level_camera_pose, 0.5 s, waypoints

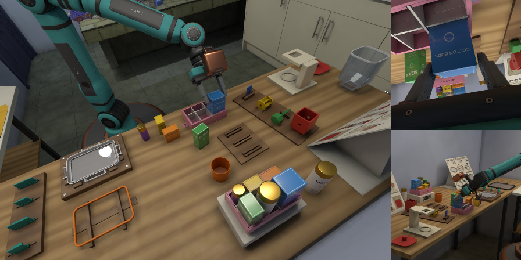R 29 463 556, 32 71 -63, 89 0 45, 66. Camera 1361, -7 76 65, 100 10 0
R507616389532571437589500545066

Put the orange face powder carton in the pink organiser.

R506602391532571438589500546066
